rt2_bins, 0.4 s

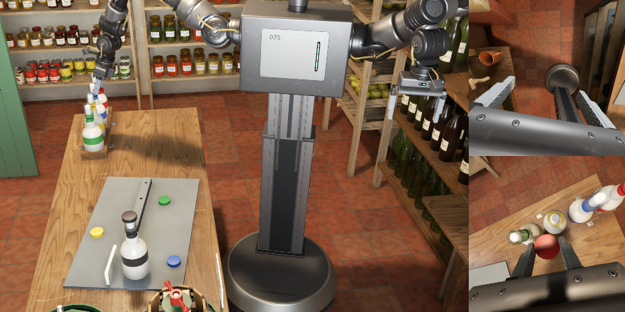R -47 -772 267, 2 -34 -94, -100 -7 0, 42. L 430 343 504, 0 0 -100, 0 -100 0, 110. Base. Camera 1719 37 1187, -82 -12 -55, -15 99 1

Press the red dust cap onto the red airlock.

0 68 98 135 128 127 93 189 128 128 128 128 128 128 0 128 128 128
